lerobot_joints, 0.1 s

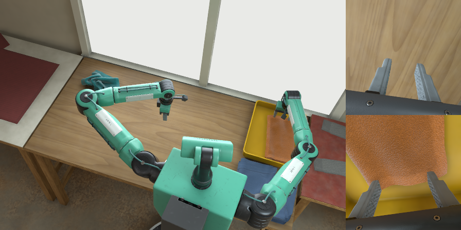R joints 81 20 -86 43 -98 78 15, 823 -242 62, 12 1 -99, -15 99 0, 71. L joints 114 69 -108 125 99 -89 -21, 454 326 211, 0 0 -100, -97 -24 0, 36. Torso joints 607. Base. Camera -602 -120 1780, 55 21 -81, 40 -92 3
{"right_j1.pos": 81.2, "right_j2.pos": 20.4, "right_j3.pos": -86.1, "right_j4.pos": 43.3, "right_j5.pos": -98.2, "right_j6.pos": 77.7, "right_j7.pos": 14.9, "right_grip.pos": 65, "left_j1.pos": 113.9, "left_j2.pos": 68.9, "left_j3.pos": -108.1, "left_j4.pos": 125.3, "left_j5.pos": 99.2, "left_j6.pos": -88.7, "left_j7.pos": -21.0, "left_grip.pos": 33, "t1.pos": 606.6, "forward.pos": 0.0, "left.pos": 0.0, "turn_left.pos": 0.0}

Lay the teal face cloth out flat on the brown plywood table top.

{"right_j1.pos": 81.3, "right_j2.pos": 20.5, "right_j3.pos": -86.2, "right_j4.pos": 43.7, "right_j5.pos": -98.3, "right_j6.pos": 77.9, "right_j7.pos": 15.3, "right_grip.pos": 65, "left_j1.pos": 113.8, "left_j2.pos": 68.8, "left_j3.pos": -108.1, "left_j4.pos": 125.0, "left_j5.pos": 99.2, "left_j6.pos": -88.7, "left_j7.pos": -21.4, "left_grip.pos": 33, "t1.pos": 606.6, "forward.pos": 0.0, "left.pos": -0.1, "turn_left.pos": 0.0}
